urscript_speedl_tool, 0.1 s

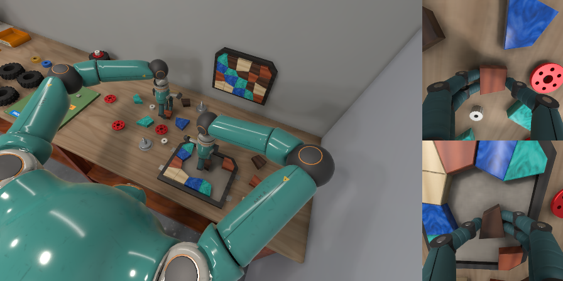R 22 697 391, -1 100 0, 31 1 95, 29, tips 0 -24 146, 12 20 146, -12 24 147. L -161 707 655, 1 100 0, -18 0 -98, 37, tips 0 28 145, 12 -27 146, -12 -26 146. Base. Camera 1610, 6 81 58, 100 -7 0

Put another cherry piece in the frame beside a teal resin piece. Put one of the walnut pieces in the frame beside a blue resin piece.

speedl(in_tool([-0.001, 0.001, 0.016, 0.00, 0.00, 0.00]), a=5) # right
rq_move(225) # right
set_thumb([0.000, 0.000, 0.000]) # right
set_index([0.000, 0.000, 0.000]) # right
set_middle([0.000, 0.000, 0.000]) # right
speedl(in_tool([0.000, 0.000, 0.000, 0.00, 0.00, 0.00]), a=5) # left
rq_move(209) # left
set_thumb([0.000, 0.000, 0.000]) # left
set_index([0.000, 0.000, 0.000]) # left
set_middle([0.000, 0.000, 0.000]) # left
set_base([0.000, 0.000, 0.00])
